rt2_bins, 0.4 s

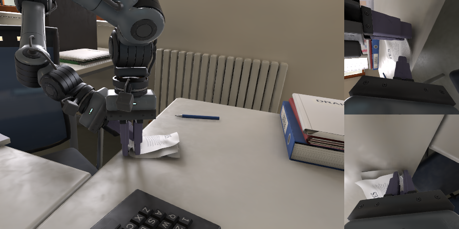R 445 -86 19, 2 -1 -100, -92 -39 -2, 15. L 427 -18 17, 87 -2 -49, -49 1 -87, 0. Base. Camera 599 -557 291, -14 92 -36, 98 18 7

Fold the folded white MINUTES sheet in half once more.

0 126 127 128 128 128 128 218 128 128 128 128 128 128 255 128 128 128
